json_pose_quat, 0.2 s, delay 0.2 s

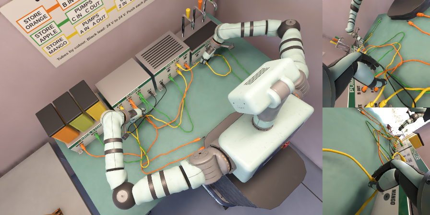R 503 -210 50, 11 1 -99, 0 100 1, 9, tips 13 27 104, 17 50 105, 3 49 105. L 451 299 147, 12 -1 -99, 1 100 -1, 39, tips 13 -14 104, 17 -65 105, 3 -65 105. Base. Camera 45 362 1104, 36 -17 -92, -64 -76 -10
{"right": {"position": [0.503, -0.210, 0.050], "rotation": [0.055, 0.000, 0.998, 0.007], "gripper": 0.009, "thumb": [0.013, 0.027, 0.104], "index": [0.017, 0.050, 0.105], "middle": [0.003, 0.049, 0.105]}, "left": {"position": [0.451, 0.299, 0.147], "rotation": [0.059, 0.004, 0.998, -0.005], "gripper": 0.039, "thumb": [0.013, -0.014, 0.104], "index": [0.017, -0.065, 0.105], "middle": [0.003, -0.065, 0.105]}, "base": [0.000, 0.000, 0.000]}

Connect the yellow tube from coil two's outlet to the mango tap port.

{"right": {"position": [0.511, -0.210, 0.051], "rotation": [0.058, 0.003, 0.998, 0.006], "gripper": 0.000, "thumb": [0.014, 0.046, 0.097], "index": [0.017, 0.038, 0.101], "middle": [0.004, 0.041, 0.102]}, "left": {"middle": [0.003, -0.066, 0.105]}}
